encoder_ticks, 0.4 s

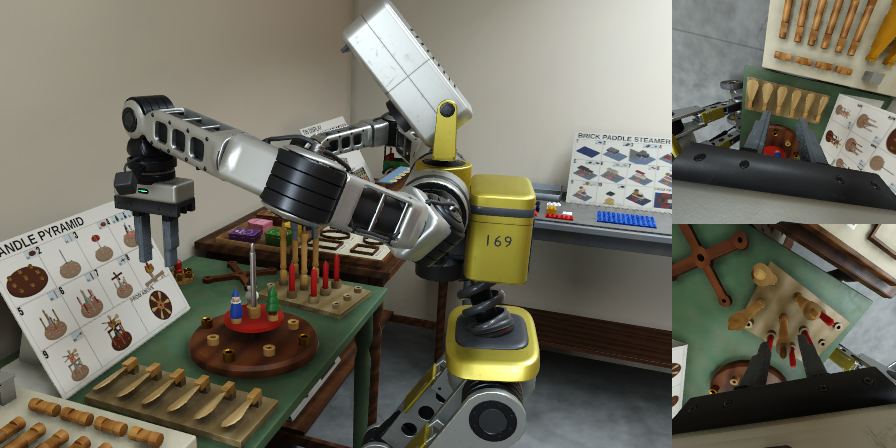R joints 113 65 -112 120 -82 84 113, 374 -268 161, 0 0 -100, -87 -50 0, 39. L joints 133 56 -118 89 -68 99 -72, 445 341 309, 0 0 -100, 98 -18 0, 36. Torso joints 355. Base. Camera -2 1178 642, 19 -94 -29, -98 -21 2
3333,2787,768,3412,1112,3003,3329,39,3562,2690,702,3063,1277,3175,1230,36,355,0,0,2048

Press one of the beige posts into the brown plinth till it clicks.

3288,2786,751,3414,1066,2960,3336,39,3562,2691,702,3064,1277,3175,1230,36,355,0,0,2048
